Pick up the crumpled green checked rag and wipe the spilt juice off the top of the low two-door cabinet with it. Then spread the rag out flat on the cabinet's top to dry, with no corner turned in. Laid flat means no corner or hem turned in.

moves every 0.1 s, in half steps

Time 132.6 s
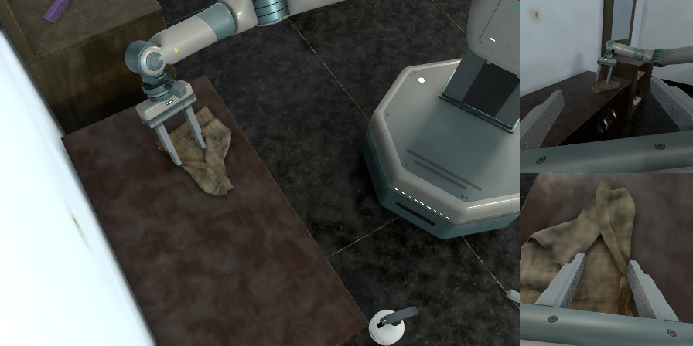C562 R464782410529587461424496435075e511731490 L619711322415507552549479584128e733747336

R486500488
R488500486500500500513
R486500486
R486502488502500501512
R486502488502500501500
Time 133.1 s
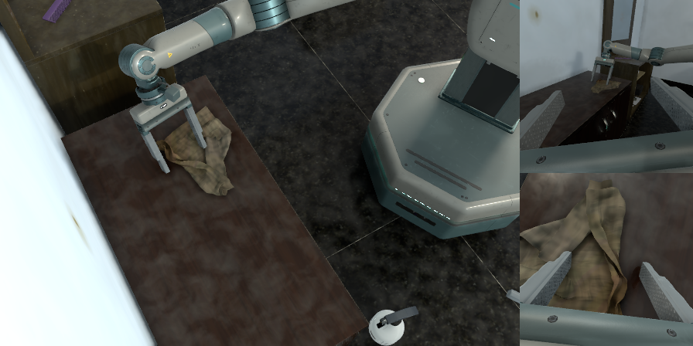C562 R461782408530587461424497435101e510729484 L619711322415507552549479584128e733746336

R486502488503500499512
R484502487503500499500
R485504485503500497513
R485504485
R488504488503500499500
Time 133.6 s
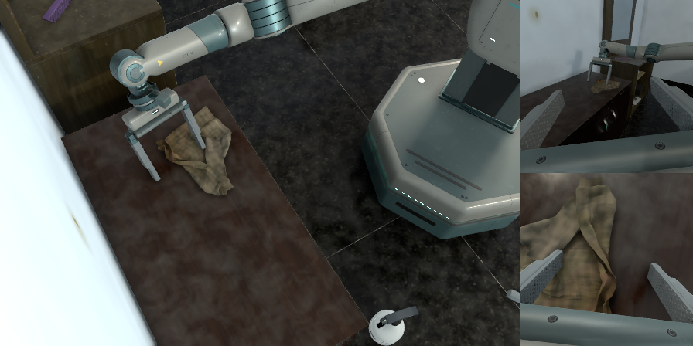C562 R458783405532587463424500435127e510723473 L619711322415507552549479584128e733746336

R490502492
R495498496
R497482497
R502460501500502500500
R507430505500506500500
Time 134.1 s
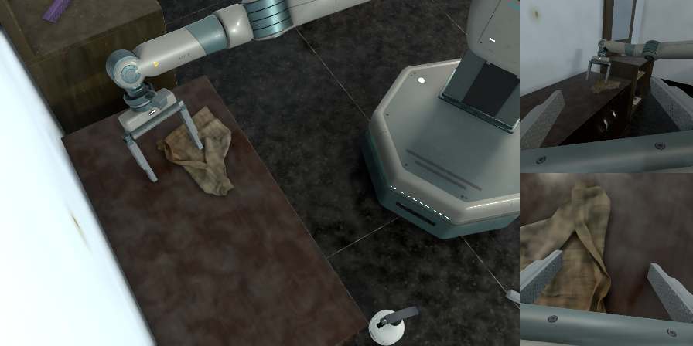C562 R457780404532587464424501435126e510719469 L619711322415507552549479584128e733747336

R514406514500514500500
R521398526497522501500
R529398534496528500500
R531412535496528498500
R527430529496524498500e498512573
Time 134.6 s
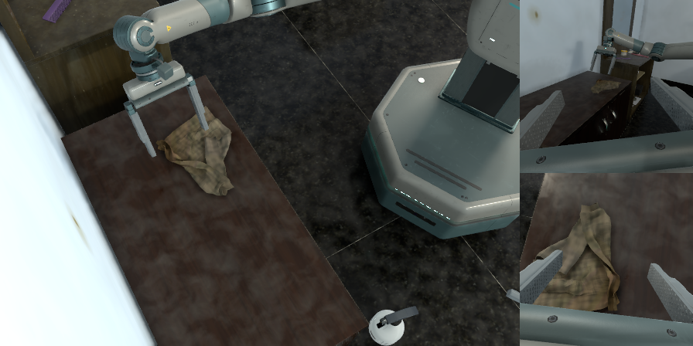C562 R461761409525587458415499448126e508722488 L619710323415507552549479584128e733747336

R519456517
hold
hold
hold
hold
R496516509507500505460
